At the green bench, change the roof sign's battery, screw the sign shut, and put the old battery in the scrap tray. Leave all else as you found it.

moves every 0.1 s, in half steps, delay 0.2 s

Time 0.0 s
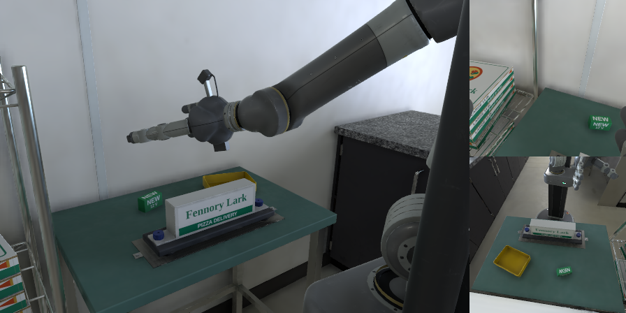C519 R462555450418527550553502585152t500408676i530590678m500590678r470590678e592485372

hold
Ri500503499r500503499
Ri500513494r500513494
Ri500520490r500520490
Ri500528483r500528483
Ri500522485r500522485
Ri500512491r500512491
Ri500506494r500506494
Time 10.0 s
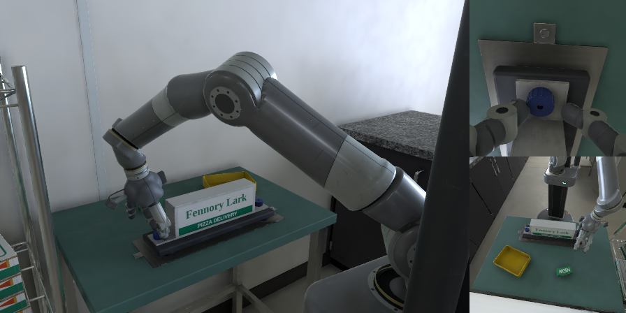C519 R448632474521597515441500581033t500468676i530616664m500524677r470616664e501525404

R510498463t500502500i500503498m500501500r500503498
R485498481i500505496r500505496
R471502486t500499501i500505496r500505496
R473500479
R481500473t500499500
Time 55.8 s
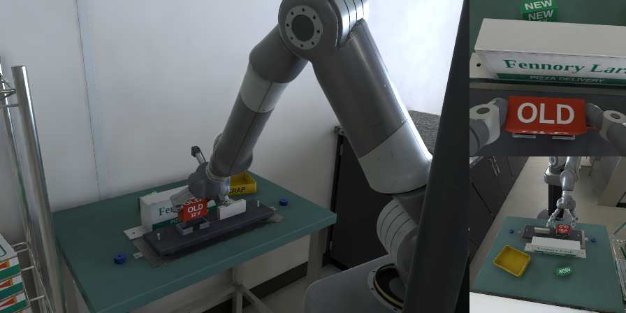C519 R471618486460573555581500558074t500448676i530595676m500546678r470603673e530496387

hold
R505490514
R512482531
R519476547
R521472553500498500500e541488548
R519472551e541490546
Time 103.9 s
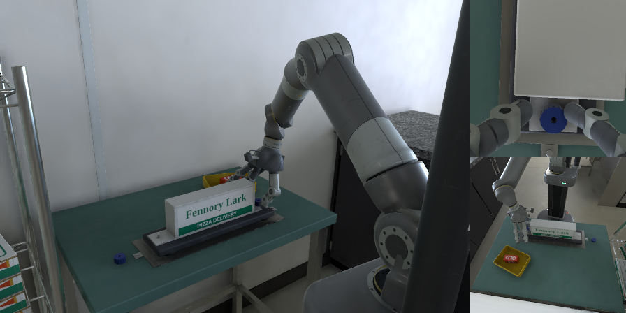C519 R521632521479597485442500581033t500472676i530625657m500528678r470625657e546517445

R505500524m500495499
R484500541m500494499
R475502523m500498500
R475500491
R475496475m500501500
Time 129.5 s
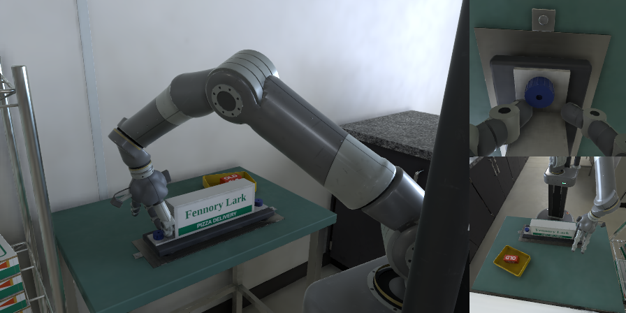C519 R450632475521597515442500582030t500471676i530621660m500524678r470625657e502524404

R465500488t500503500
R472500494m500501500
R497500478t500504499
R522500461t500504499
R529498476t500502499i500505496
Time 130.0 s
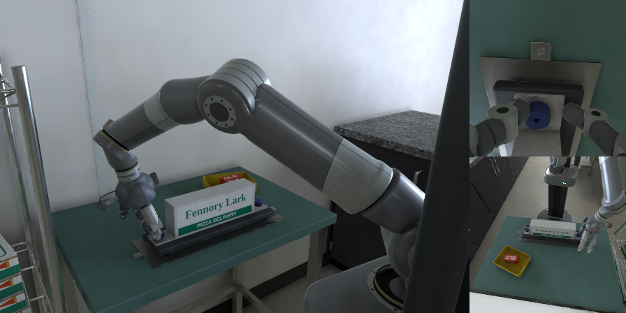C519 R443632471521597515442500582033t500469676i530621660m500526678r470625657e499528402

R524498507t500499500
R523500523t500499500i500503497
R529500522m500498500
R533500512m500496500
R530502502m500494499
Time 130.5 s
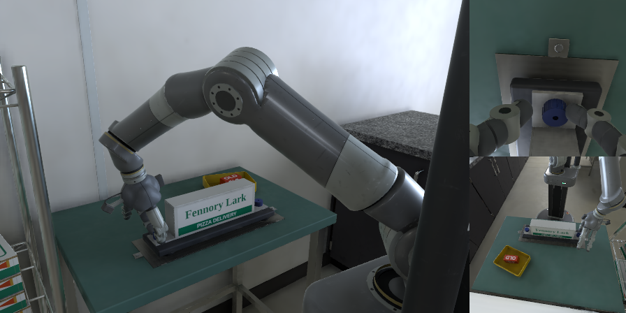C519 R448632468520597515442500581035t500472676i530625657m500530678r470625657e502522399

R520502499m500493499
Rm500492498
Rm500491498
R502500498m500491498
R500500502m500490498
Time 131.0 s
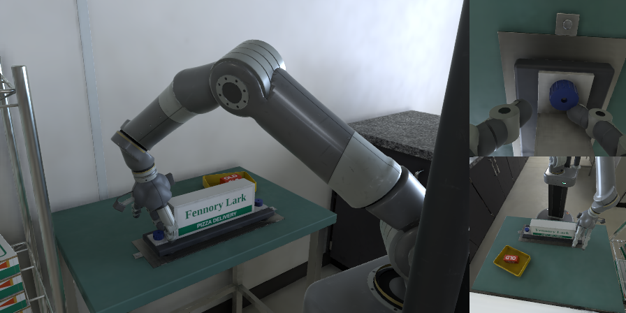C519 R454632470520597515442500581036t500471676i530625657m500531679r470625657e504520400

R489500525m500490498
R478500541m500490498
R475500523m500497499
R477500491m500504501
R477498475
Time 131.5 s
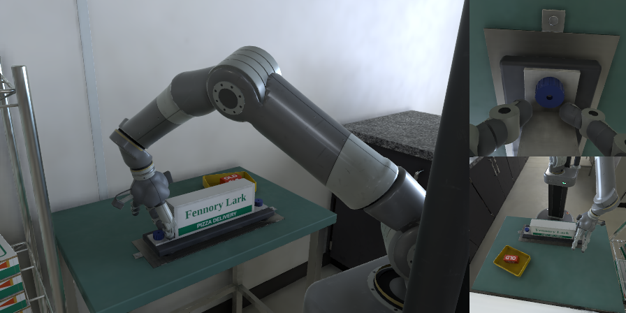C519 R451632475521597515442500582027t500471676i530625657m500522677r470625657e502523403

R467500476m500505501
R461502484t500502500
R470500492
R495498478t500505499
R522500463t500505499
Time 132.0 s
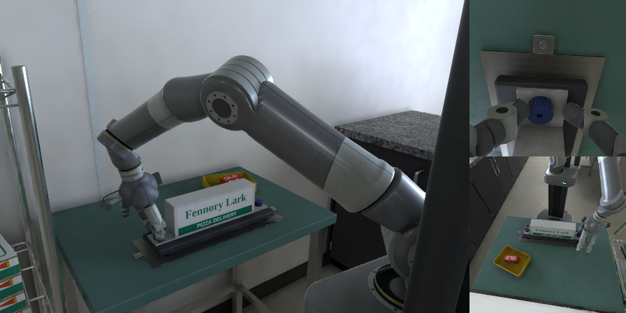C519 R444632471521597515442500582035t500468676i530625657m500526678r470625657e500527403

R529498476t500502500
R524498507t500499500
R523502523t500499500
R529502524t500496500m500502500
R533500522t500496500m500502500
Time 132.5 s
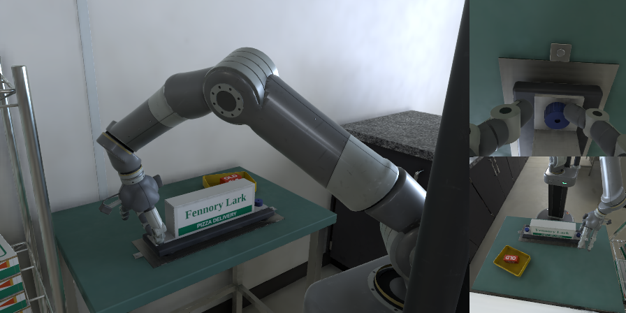C519 R447632466520597515442500581032t500472676i530625657m500528678r470625657e502523399

R529500520500500498500t500498500m500498499
R496500506500484500500
R470500494500470500500m500498500
R476500493500464500500
R492502496502462500500
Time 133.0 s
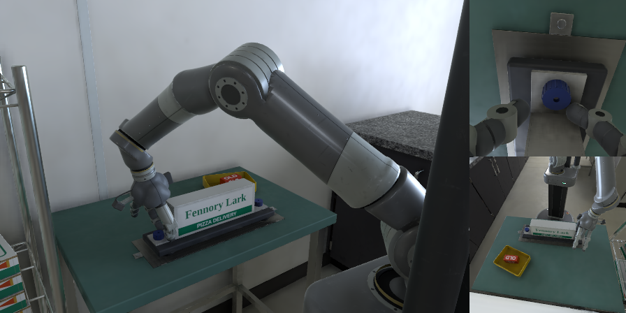C519 R451632471520597516438500578038t500469676i530625657m500530678r470625657e504521401

R502500500502462500500
R502500498500464500500t500504500m500496500
R500500500500478500500t500505500m500495500
Rt500505500m500495500
Rt500505500m500495500
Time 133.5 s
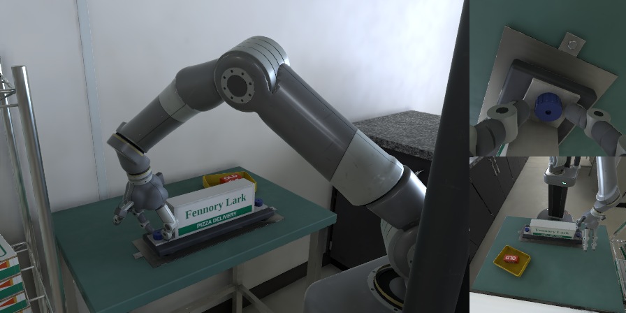C519 R448632470513597522414500552035t500469676i530625657m500528678r470625657e506518401

Rt500503499i500499501m500496499
Rt500512496i500495504m500482493r500496504
R502500500500504500500t500521492i500493506m500468486r500493506
R500498500500516500500t500524490i500493506m500464482r500493506
R500498500500530500500t500522491i500492506m500465483r500492506e484516495
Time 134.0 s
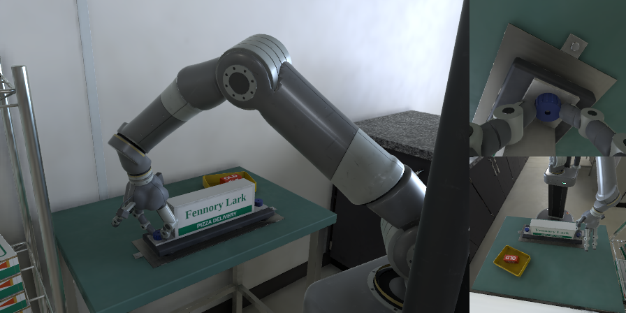C519 R448632470513597523413500549022t500476675i530622659m500521677r470623658e507517401

R500498500500538500500t500521491i500492506m500467484r500492506
R500498500500540500500t500520492i500492506m500468486r500492506
R500498502500540500500t500519492i500492505m500470486r500492505
R500498502500540500500t500518493i500492505m500471487r500492505
R500498502500540500500i500492505m500471488r500493504
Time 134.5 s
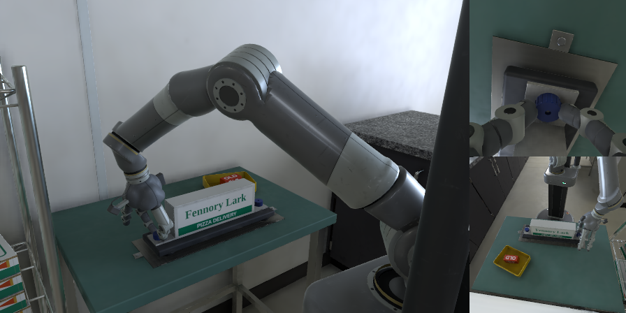C519 R448632470519597518432500573021t500477675i530611668m500521677r470611668e503521400

R500498502500540500500i500492505r500492504
R500498502500540500500t500517493i500493504m500472488
R502498502500542500500i500496502r500494503
R502498502500542500500m500473488r500494503
R502498502500538500500
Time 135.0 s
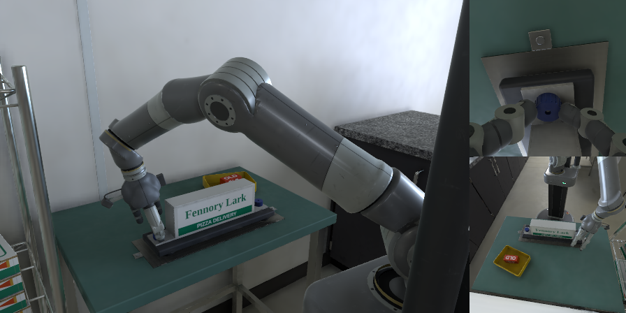C519 R448632471524597510462500593021t500477675i530599675m500521677r470600674e499527402

R502498500500524500500i500498500m500473489
hold
Rt500518493i500497501m500471488
R502498500500504500500
Rt500514495m500478492
Rt500505499i500501500m500492498
Rt500499500m500501500
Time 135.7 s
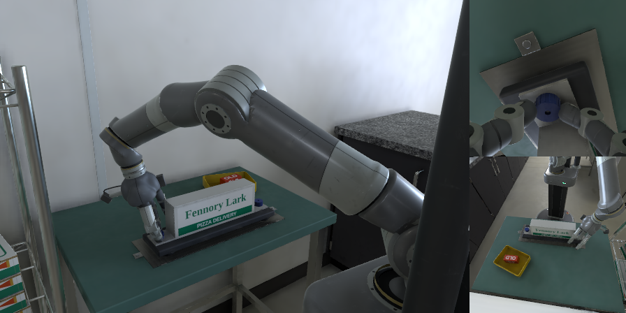C519 R448632471526597505482500598022t500476675i530595676m500521677r470595676e498531404

R504500500t500498500m500502500
R504498500t500500499m500499499
R502488500t500500499m500500499
R502474500t500494500i500503498m500505500r500504498
R500456498t500485500i500515491m500516500r500516491
R498442498t500484501i500520488m500516501r500522487
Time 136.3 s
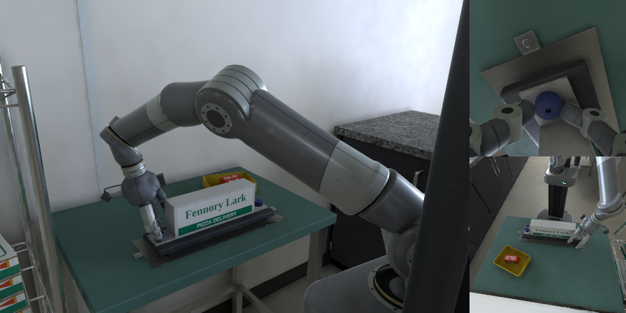C519 R448631471526597504484500599026t500475675i530597676m500524678r470595676e498530404

R498432498i500519488r500519488
R502424496500500502500t500493500i500514490r500515489
R510424491498500506500i500509493r500509493e527460485
R519426485497500512500r500506495e541444478
R531434474495500518500i500503497
